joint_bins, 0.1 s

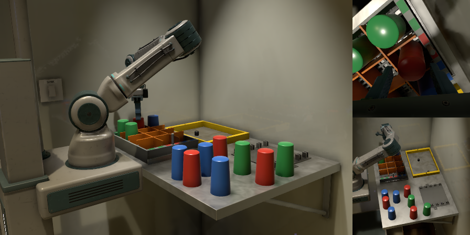R joints -162 -57 -93 119 -61 72 125, 373 279 118, 0 0 -100, 49 87 0, 60. Torso joints 572. Base. Camera -288 -1002 413, 54 81 -21, 83 -56 -3

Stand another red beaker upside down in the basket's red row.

139 129 135 131 131 131 122 141 129 128 128 128
